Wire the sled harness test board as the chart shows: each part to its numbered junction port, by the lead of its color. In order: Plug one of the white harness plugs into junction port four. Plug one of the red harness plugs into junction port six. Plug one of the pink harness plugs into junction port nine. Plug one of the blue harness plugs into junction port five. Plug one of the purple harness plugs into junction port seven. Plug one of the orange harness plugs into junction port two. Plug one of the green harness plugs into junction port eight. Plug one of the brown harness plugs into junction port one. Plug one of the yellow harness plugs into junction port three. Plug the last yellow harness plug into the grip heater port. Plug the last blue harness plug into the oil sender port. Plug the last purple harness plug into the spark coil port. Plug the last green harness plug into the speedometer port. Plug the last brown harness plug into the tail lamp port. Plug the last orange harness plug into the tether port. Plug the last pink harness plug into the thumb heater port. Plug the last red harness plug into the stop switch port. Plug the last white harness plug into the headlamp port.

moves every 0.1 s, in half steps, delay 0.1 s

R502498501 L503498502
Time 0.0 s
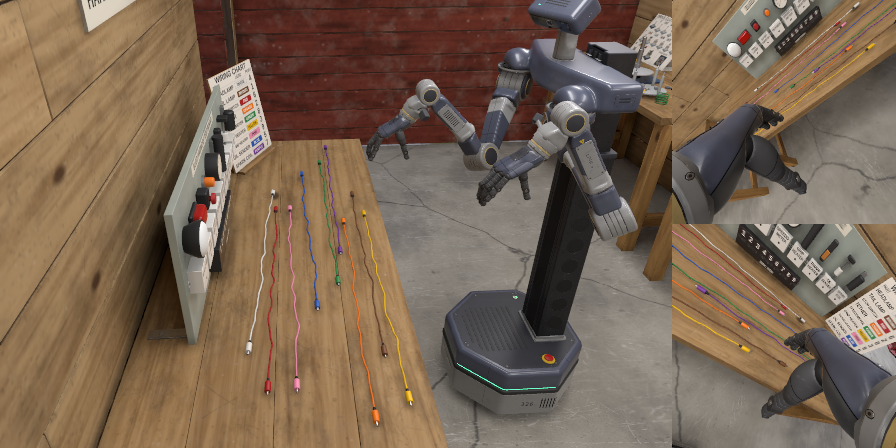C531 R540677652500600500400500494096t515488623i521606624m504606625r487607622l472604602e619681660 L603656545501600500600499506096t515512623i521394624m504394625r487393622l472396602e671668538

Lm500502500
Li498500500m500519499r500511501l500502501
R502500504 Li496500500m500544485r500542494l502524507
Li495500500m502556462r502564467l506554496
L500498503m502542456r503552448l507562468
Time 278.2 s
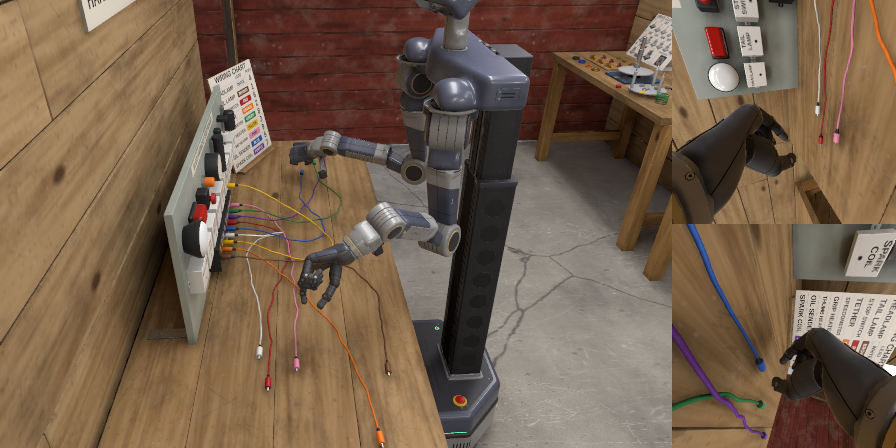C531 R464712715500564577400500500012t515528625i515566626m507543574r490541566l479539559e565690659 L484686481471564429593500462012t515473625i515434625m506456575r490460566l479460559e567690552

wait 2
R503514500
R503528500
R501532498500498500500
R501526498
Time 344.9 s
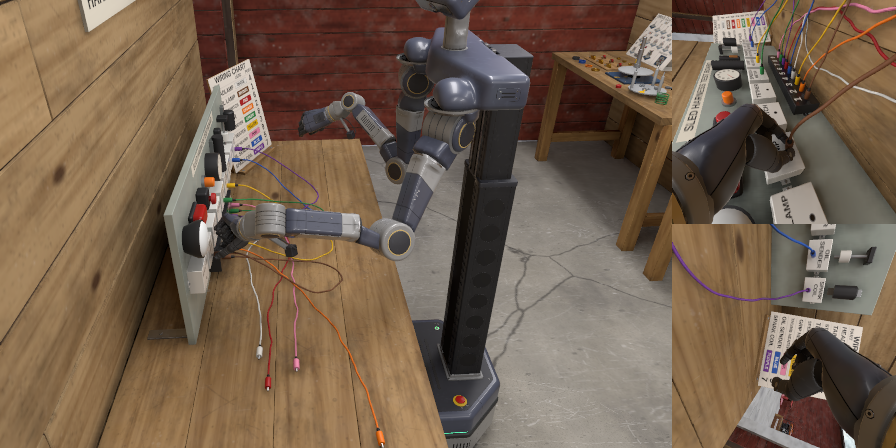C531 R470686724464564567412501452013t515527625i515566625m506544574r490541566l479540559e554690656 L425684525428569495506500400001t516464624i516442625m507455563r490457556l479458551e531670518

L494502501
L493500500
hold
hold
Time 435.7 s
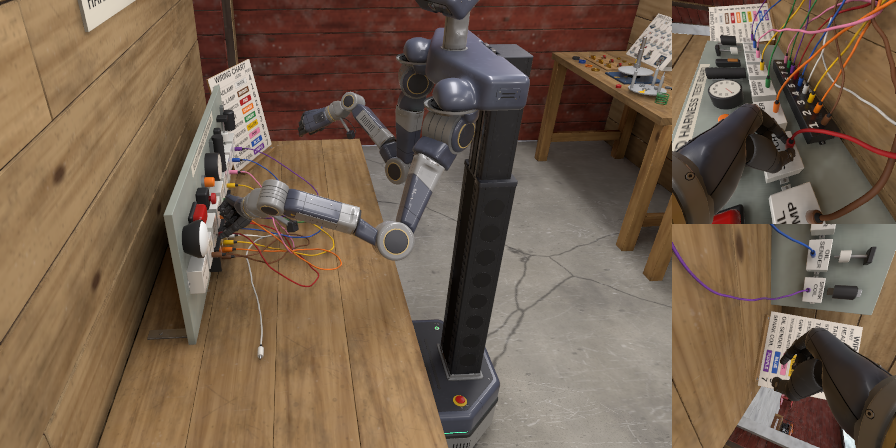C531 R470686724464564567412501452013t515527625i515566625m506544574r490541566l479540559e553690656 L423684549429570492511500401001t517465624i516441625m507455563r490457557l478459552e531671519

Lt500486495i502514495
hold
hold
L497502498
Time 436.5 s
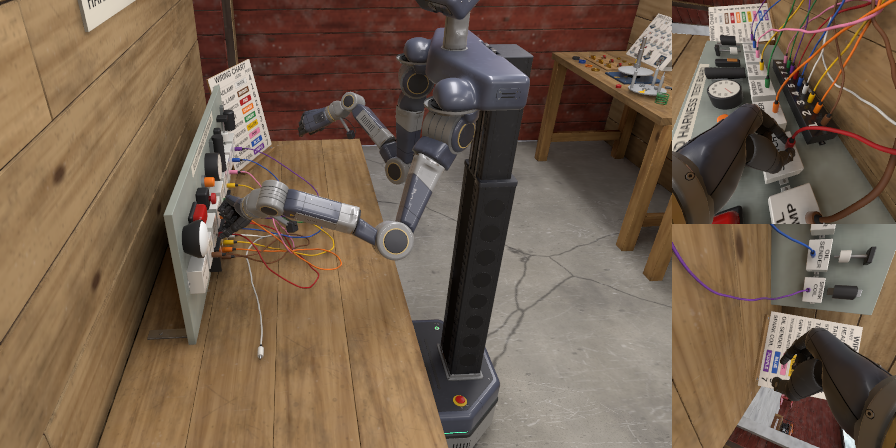C531 R470686724463564567412501452013t515527625i515566625m506544574r490541566l479540559e553690656 L423685549429570492511500401001t517464623i516442625m507455563r490457556l478459551e531671519

Lt498486496
hold
hold
L498500499
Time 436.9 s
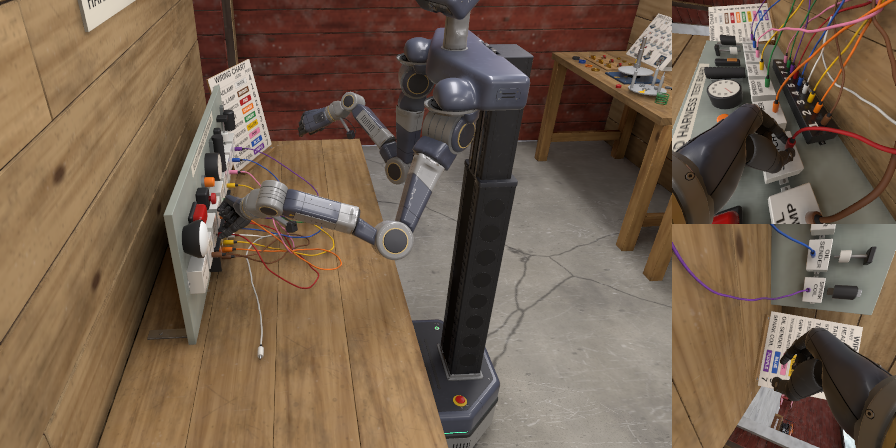C531 R470686724464564567412501452013t515527625i515566625m506544574r490541566l479540559e553690656 L423685549429570492511500401001t517464624i516442625m507455563r490457556l478459551e531671519

L502498501t499489496i502511496
Lt500496499i501504499
Lt501501500i500499500
Lt500502500i499498500
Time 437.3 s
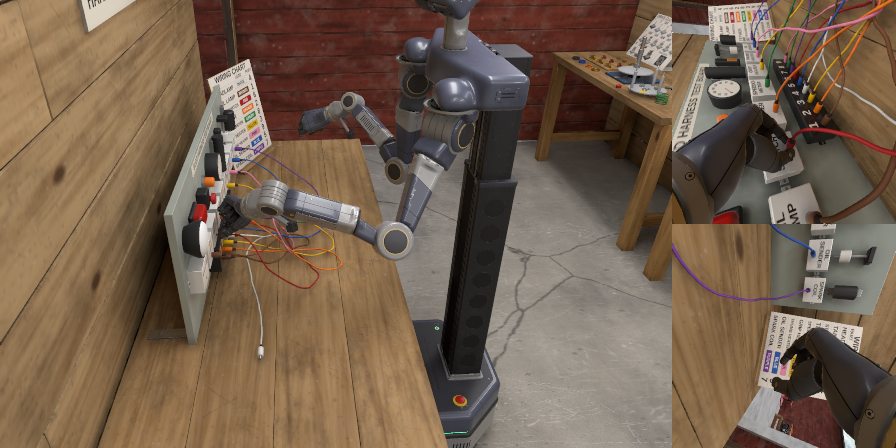C531 R469686724464564567412501452013t515527625i515566625m506544574r490541566l479540559e553690656 L423684549429570492511500401002t517465624i516441625m507455563r490457556l478459551e531671519

Lt500502500i499498500
hold
Li500499500
hold
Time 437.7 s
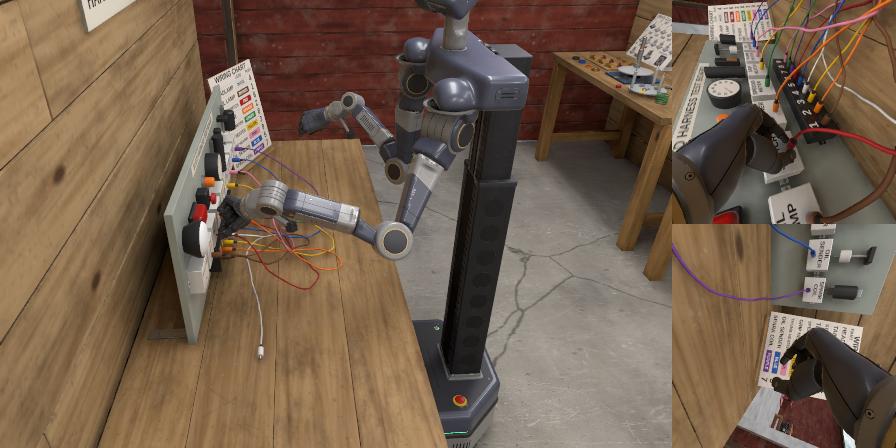C531 R470686724464564567412501452013t515527625i515566625m506544574r490541566l479540559e553690656 L423685549429570492512500401005t517468624i516439625m507455563r490457556l478459551e531671519

hold
L513506499499504509500
L520512499497508515500t498496500i500502501m499501511r500503510l501502509
L514508500498506510500i500503501e520510499
Lt498495500i500504500
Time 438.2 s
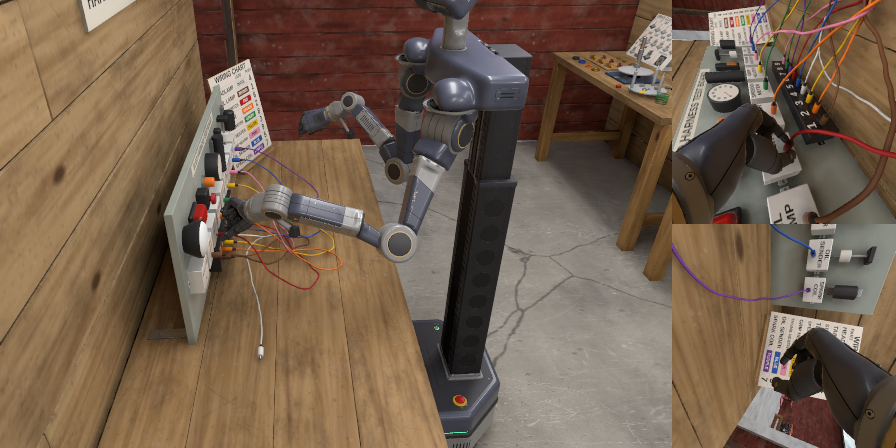C531 R470686724464564567412501452013t515527625i515566625m506544574r490541566l479540559e554690656 L425686549424565493508500400004t516467624i516439626m506456568r490459560l479460555e536674520

Lt500498499i500503499m500500503
Lt502486495i503515494m500500499r500500499l500500499
Lt503474489i505526488m500500497r500500497l500500497
Lt505466483i507533482l501500497
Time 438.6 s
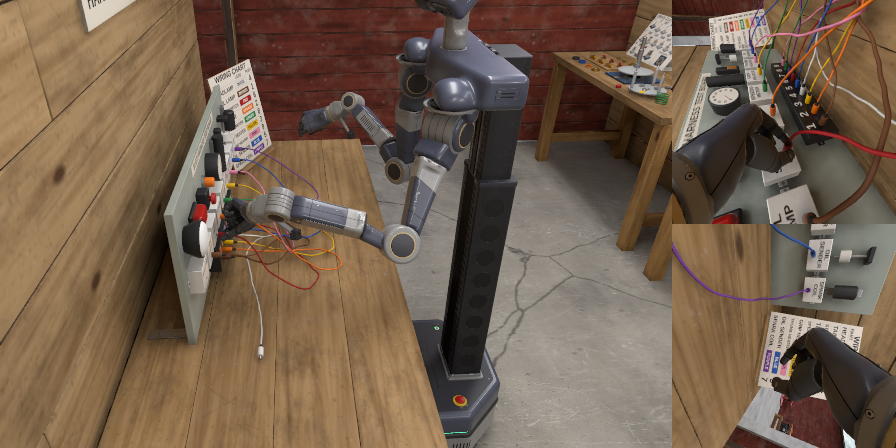C531 R470686724464564567412501452013t515527625i515566625m506544574r490541566l479540559e554690656 L425686549424564494508499400001t515465624i516442625m506456573r490460565l479461559e536674520

L503496500i506532483m500500497r500500497
L500494500m500500497r500500497l501499498
L494494498m500500497l500500498
L491496496t504468484m500500497r500500497l500500498
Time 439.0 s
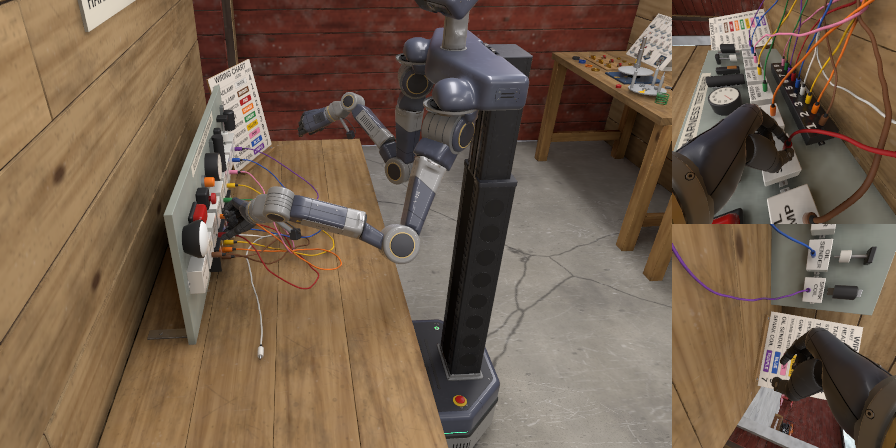C531 R470686724464564567412501452013t515527625i515566625m506544574r490541566l479540559e554690656 L425686549424565494508499400000t516464624i516442625m506456569r490460561l479460556e535673519

L487496494m500500497l500500498
L484496491m500500497r500499497l500499498
L481496489
L479496488m500500497l500499498
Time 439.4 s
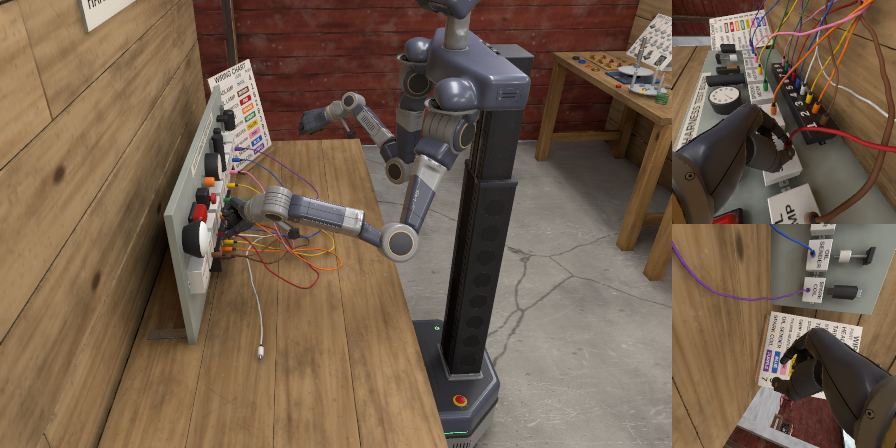C531 R470686724463564567412501452013t515527625i515566625m506544574r490541566l479540559e553690656 L424686549424565495507499400000t517463624i517442625m506456566r490459558l479460553e533672519

L481496489r500499498
L484496488
L484498488
Lm500499499r499498499l500499499
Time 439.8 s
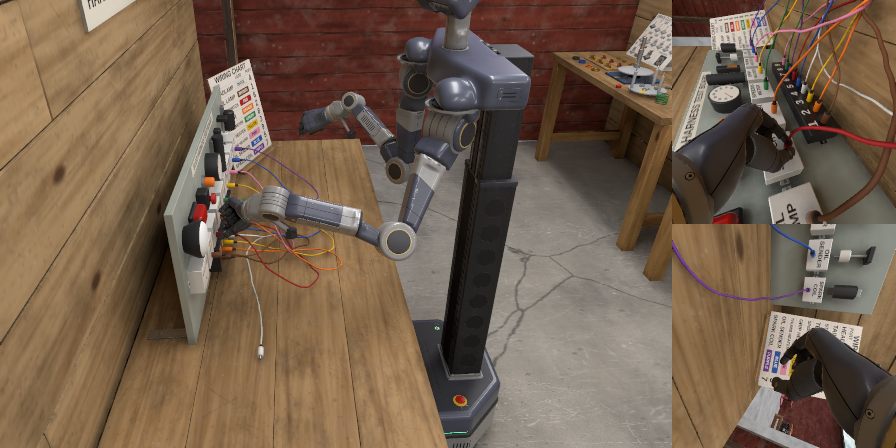C531 R470686724463564567412500452013t515527625i515566625m506544574r490541566l479540559e553690656 L423685549424565495506500400000t518463623i517441625m506456563r490458556l478459551e532672519

hold
hold
L495498494
L503498500t501476489i504526488
L503498500t500491497i501509497
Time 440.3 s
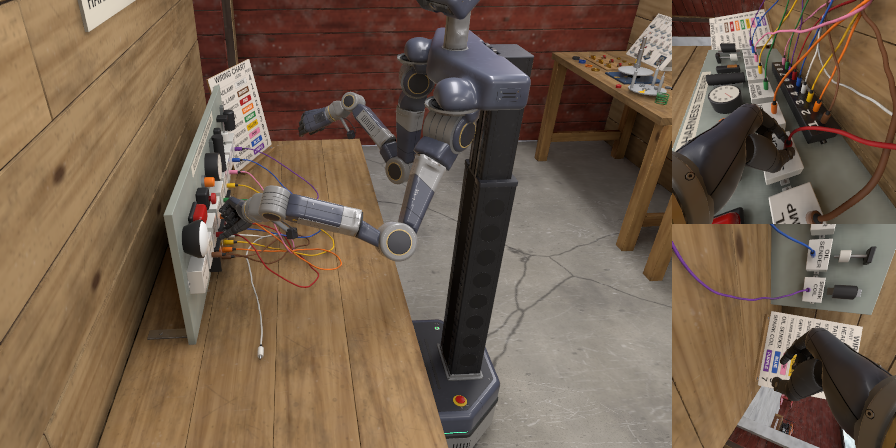C531 R470686724464564567412501452013t515527625i515566625m506544574r490541566l479540559e553690656 L423685549424565494507499400000t517464624i516442625m506455563r490457555l478458550e533673519

L501498498t501500500i500499500
Lt501501500i500498500
Lt501503500i500497500
Lt500503500i500497500
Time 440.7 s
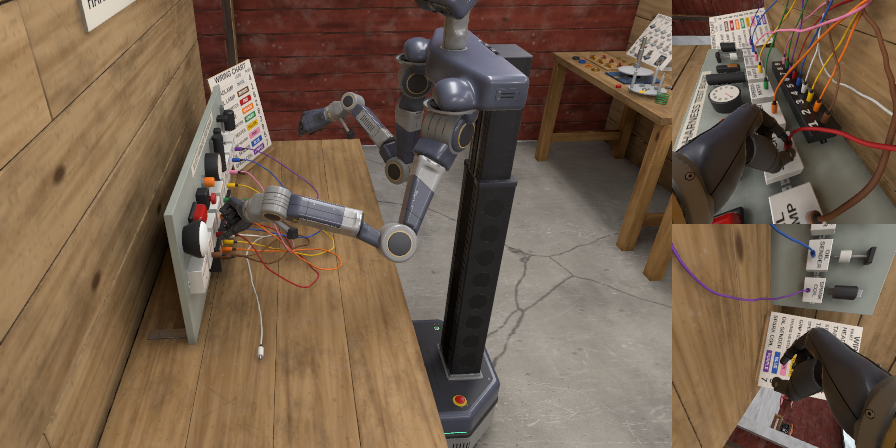C531 R470686724464564567412501452013t515527625i515566625m506544574r490541566l479540559e553690656 L423685549424564494508499400004t518466624i516438626m506455563r490457555l478458550e534673519

Lt500503500
Lt500503500m500500501r500501501l500501501
L504496501t499502500i499499500m500502504r500502504l500502504
L512480501m500503506r501503505l501503504
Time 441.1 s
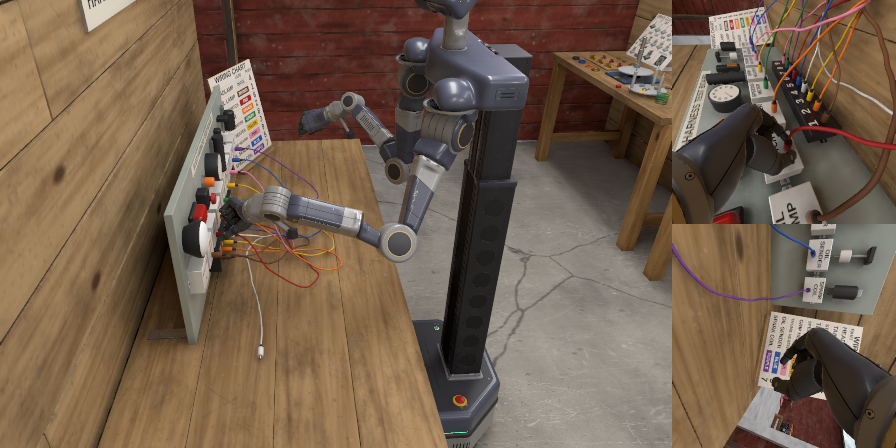C531 R470686724464564567412501452013t515527625i515566625m506544574r490541566l479540559e554690656 L423685549424564494508499400008t517469624i516436626m506455564r490458557l478459552e534673519

L516464502t498502501i499499500m500501505r500502506l501501505
L513470502m500500503
L509484501t499502500m500500502l500500502
Lm500500502r500500502l500500502
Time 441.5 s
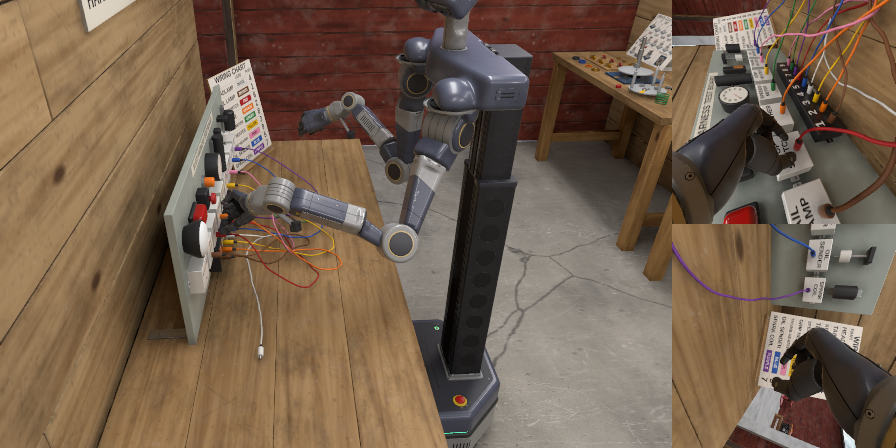C531 R470686724464564567412501452013t515527625i515566625m506544574r490541566l479540559e554690656 L426680549424564494508499400010t516471625i515435626m506457569r490460563l478460557e534672518

L502496501m500500502r500500502
L502498501m500500502r500500502l501500502
Lm500500502r500500502
L507498500t500501500i500499499m500500502
L529488504500490500500m500500502l500500501
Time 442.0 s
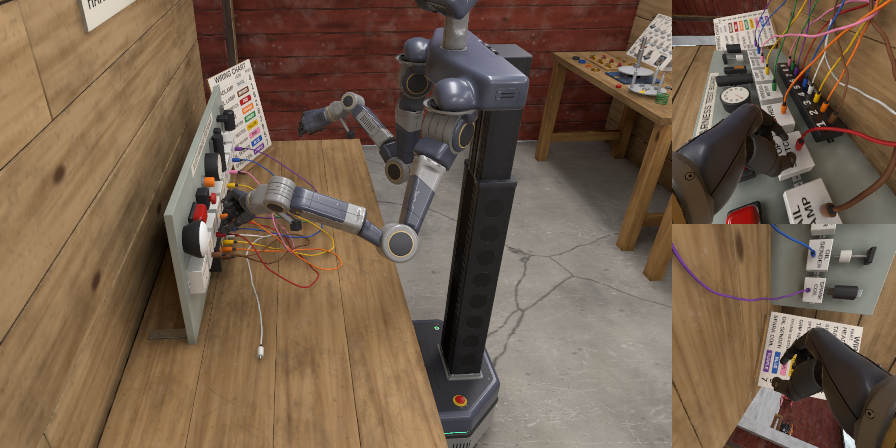C531 R470686724464564567412501452013t515527625i515566625m506544574r490541566l479540559e554690656 L426679549424564494508499400011t516472624i515435626m506457571r490460565l479461559e534672518

L551478504500478500500m500500502
L562478492500470500500m500499502
L562482478500466500500
L554492458500464500500
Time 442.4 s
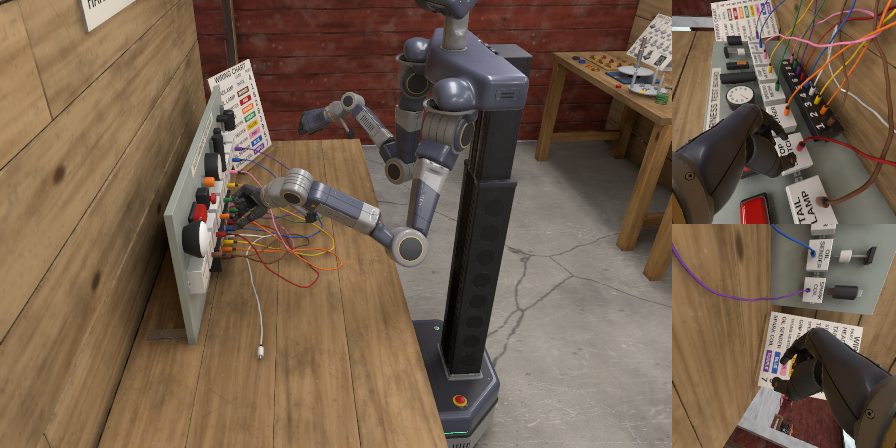C531 R470686724464564567412501452013t515527625i515566625m506544574r490541566l479540559e554690656 L436675547426564480525499403012t515473624i516434625m506457574r490460566l478461560e545679523

L544502438500464500500
L538508429500464500500
L536510425500464500500
L537510423500464500500
